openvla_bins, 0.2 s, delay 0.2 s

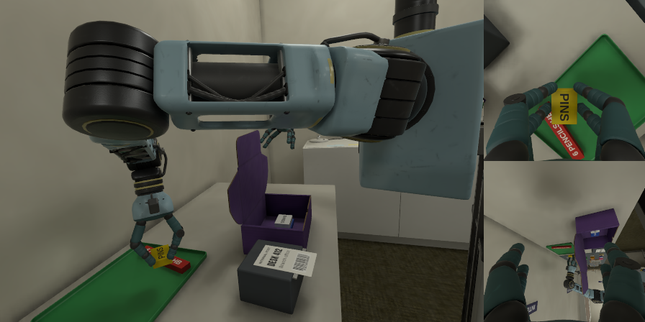R 145 -74 1003, -39 84 -39, 77 6 -64, 112, tips 19 -66 131, 19 66 131, -19 66 131, -19 -66 131. L -175 201 523, 18 98 -2, -91 16 -38, 22, tips 19 20 130, 19 -18 130, -19 -26 132, -19 26 132. Base. Camera 382, -9 -98 -20

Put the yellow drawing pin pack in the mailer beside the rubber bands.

128 128 128 128 128 128 255 128 128 128 128 128 128 128 128 128 128 128 128 130 120 127 128 130 128 64 128 128 128 128 128 128 128 129 127 128 126 127 128 128 128
